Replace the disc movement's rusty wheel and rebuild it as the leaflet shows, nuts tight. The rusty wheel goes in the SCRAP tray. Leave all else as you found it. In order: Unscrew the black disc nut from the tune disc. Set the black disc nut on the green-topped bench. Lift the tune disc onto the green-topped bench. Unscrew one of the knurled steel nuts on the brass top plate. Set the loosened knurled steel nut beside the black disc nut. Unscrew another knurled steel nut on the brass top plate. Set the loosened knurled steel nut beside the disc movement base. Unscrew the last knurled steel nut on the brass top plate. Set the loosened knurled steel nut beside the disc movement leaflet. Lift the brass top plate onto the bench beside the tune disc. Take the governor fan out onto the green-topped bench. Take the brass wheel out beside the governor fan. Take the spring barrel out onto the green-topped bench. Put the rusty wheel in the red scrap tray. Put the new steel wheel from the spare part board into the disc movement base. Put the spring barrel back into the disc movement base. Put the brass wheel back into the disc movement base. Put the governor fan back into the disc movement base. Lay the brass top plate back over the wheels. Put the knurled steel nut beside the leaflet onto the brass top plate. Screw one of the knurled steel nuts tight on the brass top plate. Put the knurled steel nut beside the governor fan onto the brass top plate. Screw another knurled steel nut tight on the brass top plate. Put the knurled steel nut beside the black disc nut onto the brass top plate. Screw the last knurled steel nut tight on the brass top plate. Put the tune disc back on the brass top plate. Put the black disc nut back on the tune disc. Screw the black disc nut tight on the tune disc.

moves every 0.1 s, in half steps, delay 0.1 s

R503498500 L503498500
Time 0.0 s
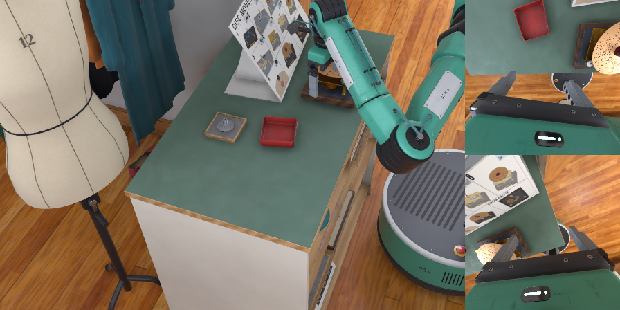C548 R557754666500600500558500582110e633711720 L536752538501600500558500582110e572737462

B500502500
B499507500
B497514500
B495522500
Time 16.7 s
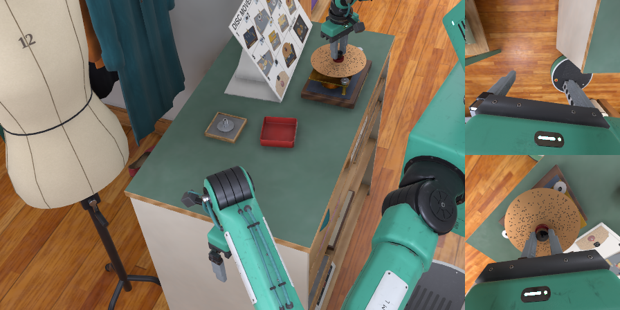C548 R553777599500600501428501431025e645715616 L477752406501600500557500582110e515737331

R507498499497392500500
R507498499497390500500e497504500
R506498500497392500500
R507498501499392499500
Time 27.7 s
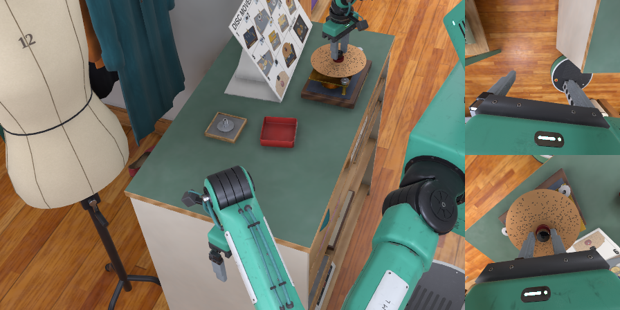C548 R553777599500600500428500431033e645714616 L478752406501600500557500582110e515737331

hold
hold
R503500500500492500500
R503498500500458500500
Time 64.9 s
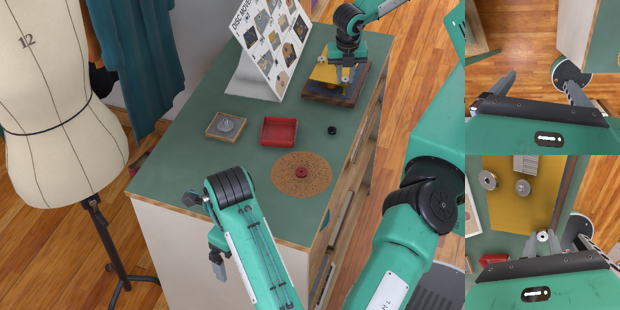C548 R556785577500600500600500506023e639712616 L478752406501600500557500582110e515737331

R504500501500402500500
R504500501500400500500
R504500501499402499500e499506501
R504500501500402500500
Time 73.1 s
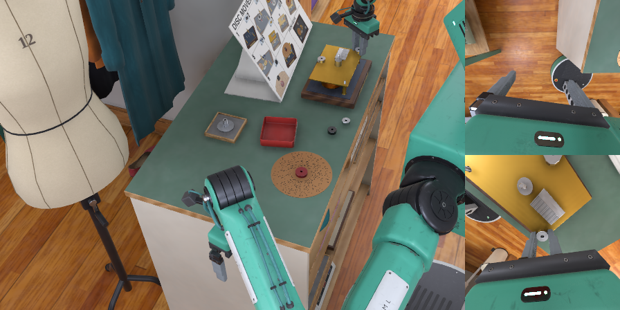C548 R571785613500600500447500585023e664717614 L478752406501600500557500582110e515737331

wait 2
R503498500500454500500
R503498500500408500500
R501498499500392500500e496500501
R501498499499392501500
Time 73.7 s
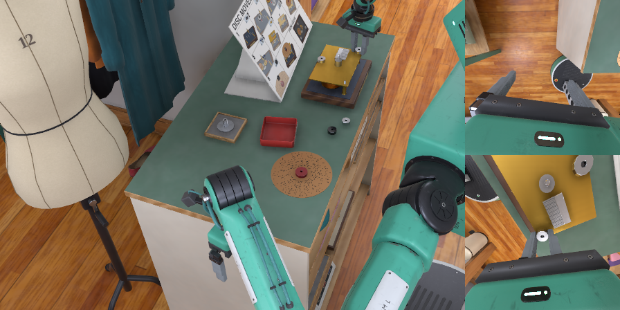C548 R571785613500600500415500553023e664718614 L478752406501600500557500582110e515737331

R501498499499392501500
R503498500499390501500e497498500
R503498500500392500500
R503498500500392500500
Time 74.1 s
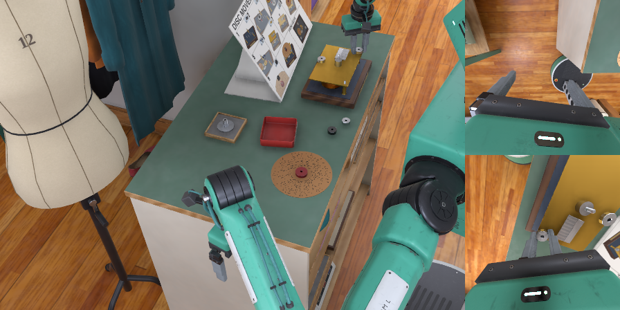C548 R571785613500600500404500473023e664718614 L478752406501600500557500582110e515737331

R503498500499392501500
R503498500499390501500e500498500
R504498499499390501500
R503498500499390501500
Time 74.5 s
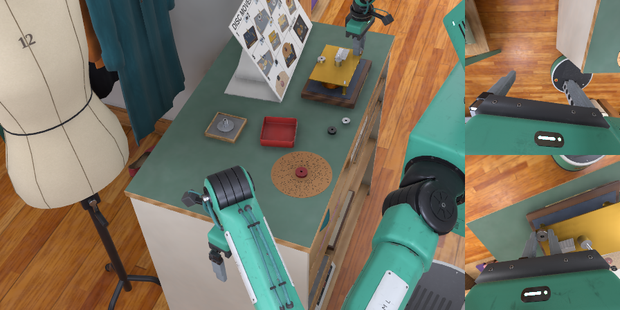C548 R571785613501600500455500411023e664718614 L478752406501600500557500582110e515737331

R503498500499390501500
R504498501499392501500e500498500
R504498501499390501500
R504498501499390501500
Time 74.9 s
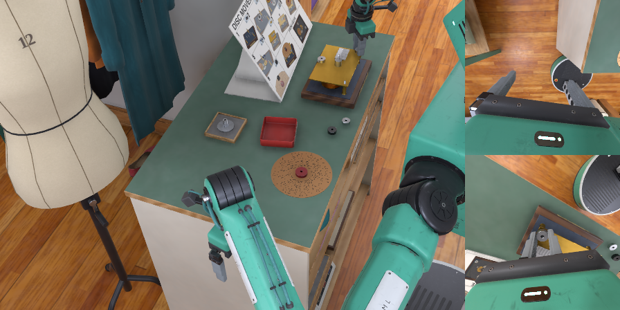C548 R571785613500600501536500407023e664719614 L478752406501600500557500582110e515737331

R504498501499392499500
R504498501499392499500e497494500
R504498501500392500500
R504498501500390500500
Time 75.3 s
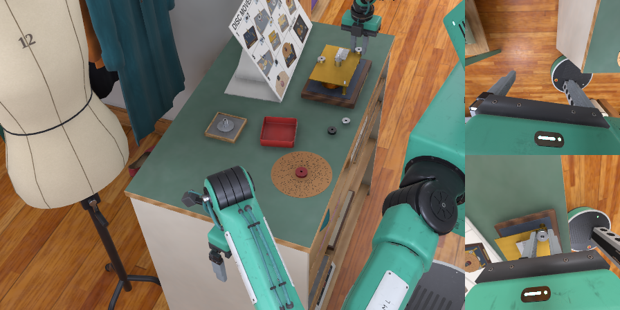C548 R571785613500600500593500464023e664719614 L478752406501600500557500582110e515737331

R504498501500392500500
R503498503500392500500e496500501
R503498503500390500500
R503498503500390500500
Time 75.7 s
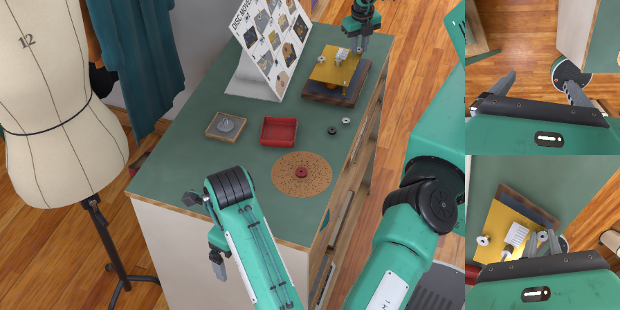C548 R571785613500600501589500545023e664720614 L478752406501600500557500582110e515737331

R501498501499392501500e497498500
R501498501499398501510
R501498501500438500508
R501498501500480500500
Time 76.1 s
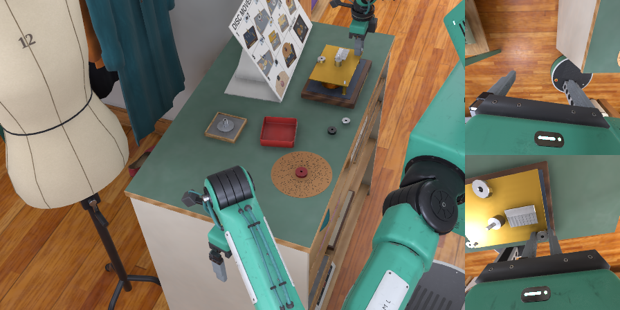C548 R571785613500600500534500594032e664720614 L478752406501600500557500582110e515737331

hold
R503498497500508500500
R503498497500546500500
R503498500500588500500e497496500
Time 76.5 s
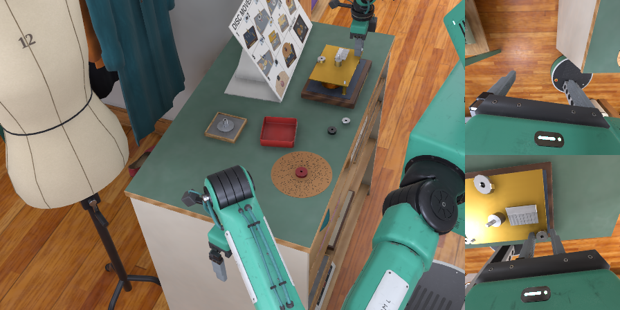C548 R571785613500600500537500593031e664720614 L478752406501600500557500582110e515737331

R501500501500606500500
R501498499500610500500
R501498499500610500500e497496500
R503498500501608499500
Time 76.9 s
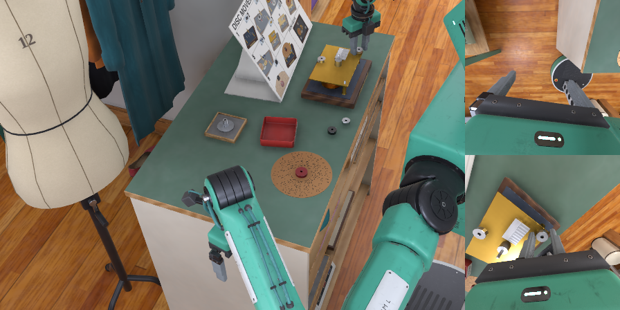C548 R571785613500600500592500539031e664720614 L478752406501600500557500582110e515737331

R501498499501608499500
R501500499501610501500e497496500
R503500500501608501500
R503498500500608500500
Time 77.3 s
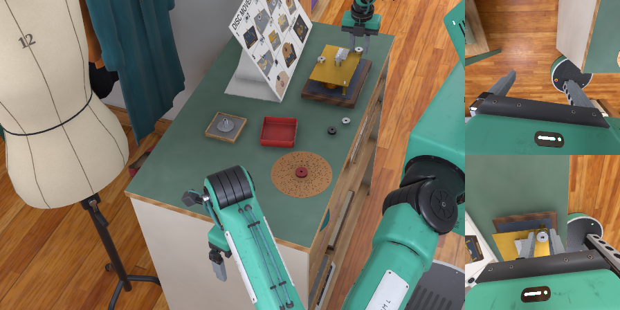C548 R571785613500600500591500458031e664719614 L478752406501600500557500582110e515737331

R501498499500610500500e494496500
R501498499501610499500
R501498499501610499500
R501498499500608500500e497496500
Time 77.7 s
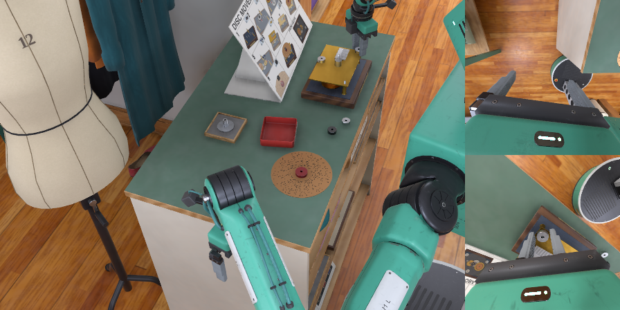C548 R571785613501600500529500404031e664719614 L478752406501600500557500582110e515737331

R503498500500608500500
R503498500503610500500
R501500499501608499500e497492500
R501498499500610500500
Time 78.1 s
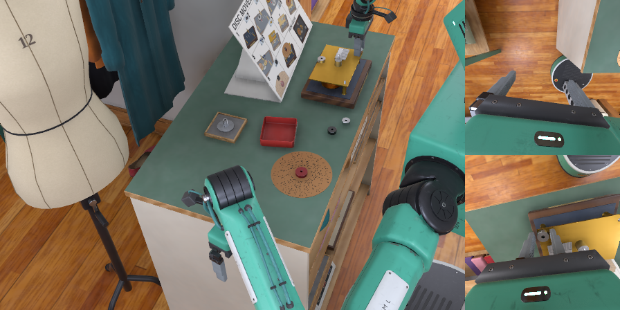C548 R571785613501600500449500414031e664719614 L478752406501600500557500582110e515737331

R501498499500608500500
R503500500501608499500
R503498500501608499500e497492500
R501498499500608500500
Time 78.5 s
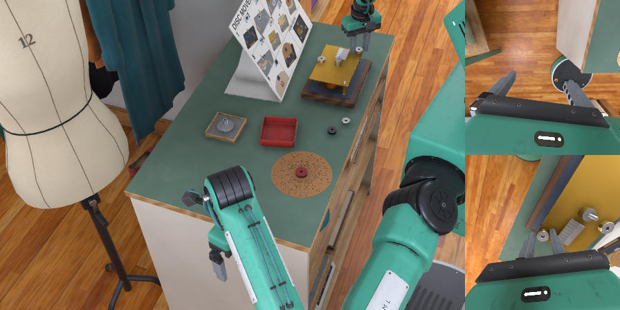C548 R571785613500600500402500479031e664718614 L478752406501600500557500582110e515737331

R501498499500610500500
R503500500501610499500
R500498500501608499500e494490500
R501498499500600500500
